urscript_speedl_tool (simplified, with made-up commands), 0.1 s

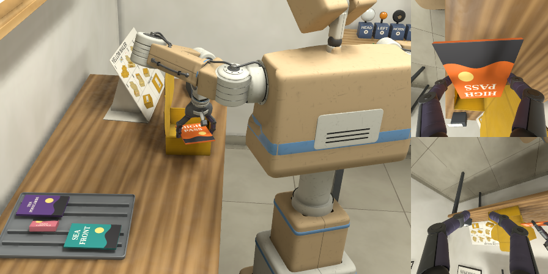R 459 843 1784, -53 77 37, -58 0 -82, 36, tips 0 -26 146, 0 26 147. L -7 914 1657, -9 95 30, -96 -1 -28, 100, tips 0 59 147, 0 -57 147. Base. Camera 1048, 2 49 87, 100 -3 0

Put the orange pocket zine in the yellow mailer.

right: speedl(in_tool([-0.003, 0.003, 0.002, 0.00, 0.00, 0.00]), a=5)
right: rq_move(182)
right: set_thumb([0.000, 0.000, 0.000])
right: set_index([0.000, 0.000, 0.000])
left: speedl(in_tool([-0.265, -0.016, 0.123, 0.19, -0.14, 0.60]), a=5)
left: rq_move(83)
left: set_thumb([0.000, 0.000, 0.000])
left: set_index([0.000, 0.000, 0.000])
set_base([0.000, 0.000, 0.00])
